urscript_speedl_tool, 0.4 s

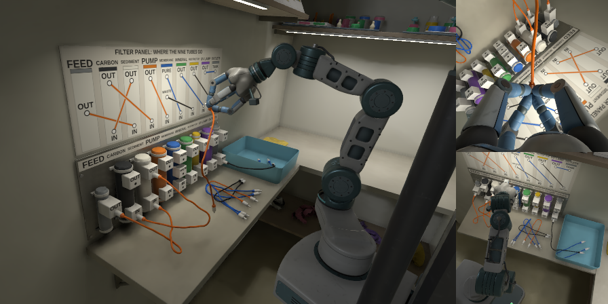R -35 204 850, -76 63 15, -59 -77 24, 5, tips 0 -15 155, 14 0 155, 0 8 152, -9 0 152. Base. Camera 1472, 3 40 92, 100 -8 0

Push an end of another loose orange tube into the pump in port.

speedl(in_tool([-0.090, -0.173, 0.161, 0.55, -0.09, -0.41]), a=5)
rq_move(255)
set_thumb([0.000, 0.020, -0.020])
set_index([-0.022, 0.000, -0.032])
set_middle([0.000, -0.022, -0.032])
set_ring([0.022, 0.000, -0.030])
set_base([0.000, 0.000, 0.000])
